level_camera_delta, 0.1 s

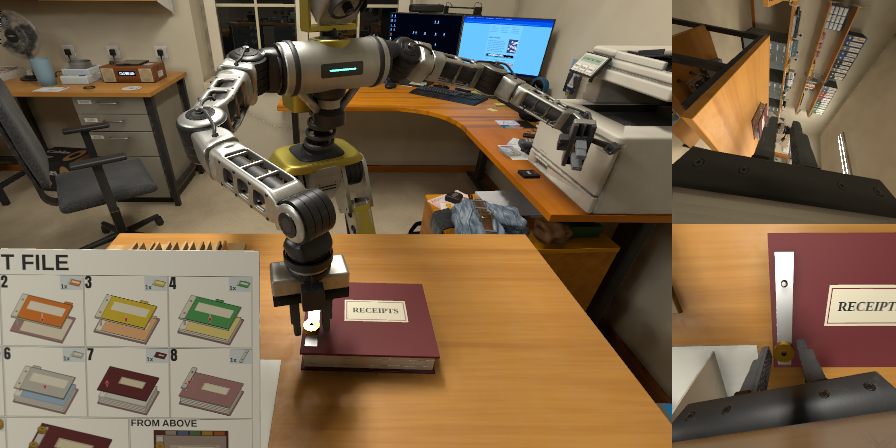R -37 459 402, 0 100 0, 98 0 20, 36. L 574 339 793, -44 11 -89, -9 -99 -8, 19. Base. Camera 1327, 0 55 84, 100 -1 0

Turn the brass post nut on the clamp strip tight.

R500500500500469500500 B500500500
